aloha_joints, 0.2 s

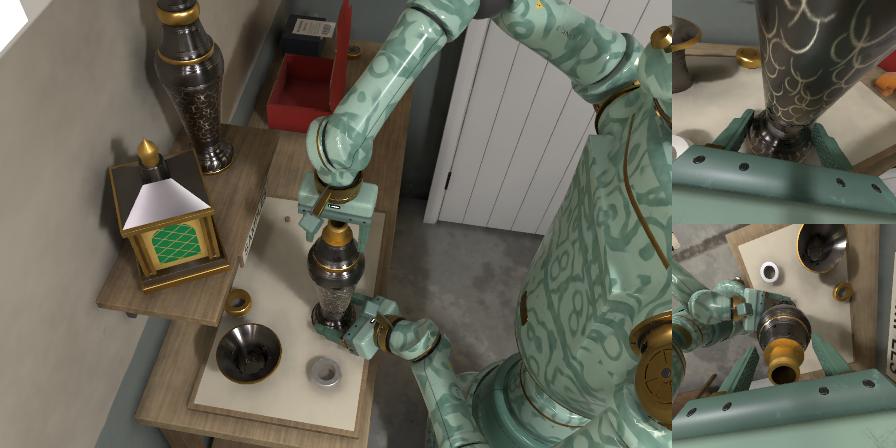R joints 130 0 -134 85 155 -68 169, 475 -13 1080, 0 1 -100, 100 -6 0, 74. L joints 30 21 -74 93 -18 -50 -93, 472 -15 835, 80 -41 -43, -45 -89 0, 80. Torso joints 382. Base. Camera 397 535 1816, 9 -61 -78, -98 -17 2
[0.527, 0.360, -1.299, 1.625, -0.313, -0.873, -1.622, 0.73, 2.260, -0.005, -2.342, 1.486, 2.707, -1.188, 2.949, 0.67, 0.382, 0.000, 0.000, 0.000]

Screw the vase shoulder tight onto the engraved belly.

[0.530, 0.360, -1.301, 1.621, -0.308, -0.869, -1.623, 0.63, 2.165, 0.073, -2.196, 1.483, 2.568, -1.314, 2.669, 0.67, 0.382, 0.000, 0.000, 0.000]
